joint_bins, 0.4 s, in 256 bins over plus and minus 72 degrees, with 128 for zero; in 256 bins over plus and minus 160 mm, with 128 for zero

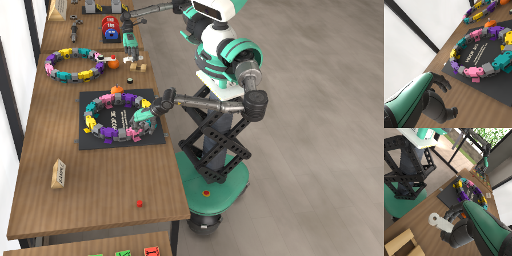R joints 103 105 -104 108 124 -80 -87, 316 -414 119, -1 1 -100, 10 100 1, 23, tips 15 27 124, 24 65 126, 7 65 126, -10 42 56, -22 41 51. L joints 83 71 -77 105 94 -54 -13, 519 247 152, 1 -1 -100, -72 70 -1, 44, tips 16 -17 124, 24 -76 125, 6 -76 125, -10 -40 66, -21 -39 59. Torso joints 250. Base. Camera 1001 1449 1187, -40 -68 -62, -89 46 8

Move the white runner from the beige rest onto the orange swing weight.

124 79 130 108 133 113 103 21 128 128 128 128 128 128 128 128 128 128 128 128 128 128 128 128 128 128 128 128 128 128 118 128 128 128 128 128 128 128 128 128 128 128 128 128 128 128 128 128 128 128
